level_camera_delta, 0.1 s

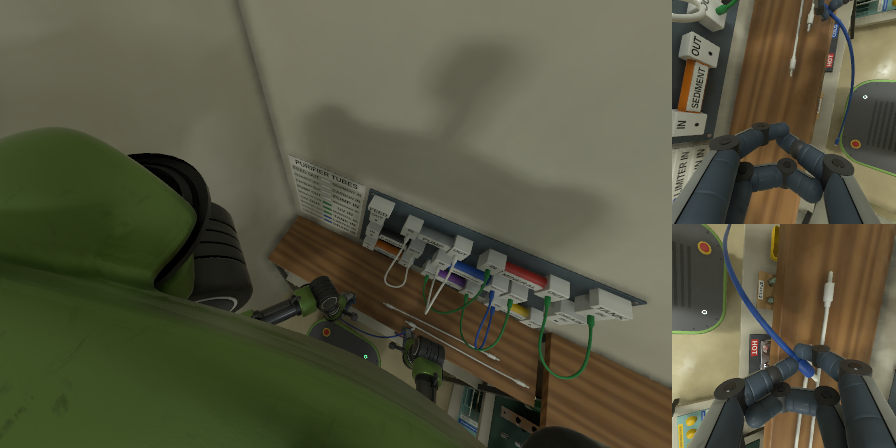R 275 996 51, 8 86 50, 24 -50 83, 0, tips 0 6 137, 12 19 146, -12 -20 98. L 56 882 165, 51 80 32, -31 52 -79, 0, tips 0 0 143, 12 -3 141, -12 21 98. Base. Camera 1795, 0 87 50, 100 0 0

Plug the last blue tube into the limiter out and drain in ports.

R500500500t500516488i500474488m500499500 Lt500493496i500508496m500501499 B500500500
